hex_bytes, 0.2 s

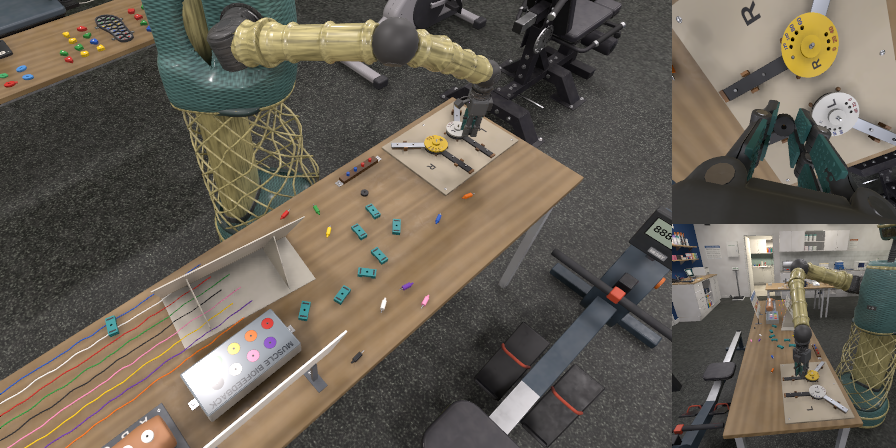R 486 1117 1296, -1 100 0, 4 0 100, 24. Base. Camera 1232, 0 79 61, 100 0 0

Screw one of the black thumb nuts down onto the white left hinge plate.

883A5F7FF8117FD576FFF800800800
